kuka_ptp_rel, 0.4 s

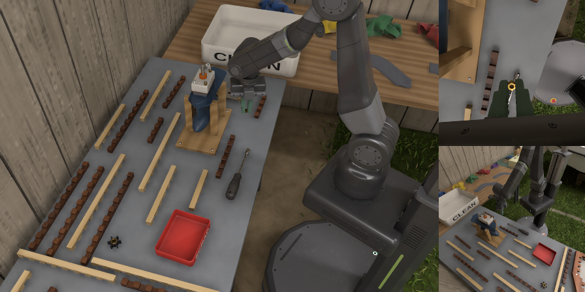R joints -12 32 101 0 48 59, 478 19 167, 0 0 -100, -74 -67 0, 9. Torso joints 439. Base. Camera -104 866 1115, 43 -52 -74, -77 -64 0

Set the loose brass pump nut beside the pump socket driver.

PTP_REL {A1 0.12, A2 10.63, A3 4.33, A4 -0.70, A5 -14.93, A6 14.85}
GRIP(0.0)
